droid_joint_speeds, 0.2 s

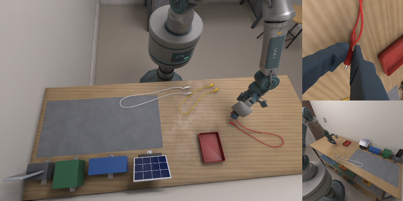R joints -17 48 99 -50 29 -150, 648 91 52, 31 -30 -90, 44 -80 41, 10. Torso joints 253. Base. Camera 741 -453 852, -37 17 -91, 33 94 4

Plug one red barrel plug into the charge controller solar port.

[0.11, -0.11, 0.16, 0.00, -0.06, 0.65, 0.91, 0.000, 0.000, 0.000, 0.00]
